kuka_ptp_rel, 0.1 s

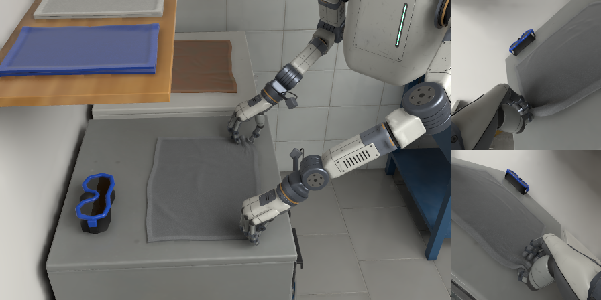R joints -42 13 1 123 -25 -52 58, 259 -280 15, 8 -5 -100, 80 -59 10, 26, tips 16 30 123, 21 70 125, 4 71 125, -12 71 122, -28 73 109. L joints 65 11 -110 52 -103 16 -172, 534 -17 17, 6 -4 -100, -70 71 -7, 0, tips 18 -41 123, 22 -56 127, 4 -48 124, -12 -47 122, -28 -49 109. Torso joints 718. Camera 1206 497 891, -59 -54 -60, -67 74 0

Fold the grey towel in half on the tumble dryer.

R: GRIP(41.3)
R: SET_thumb({thumb_x 0.0, thumb_y -1.1, thumb_z 0.1})
R: SET_middle({middle_x -1.0, middle_y 0.6, middle_z -0.6})
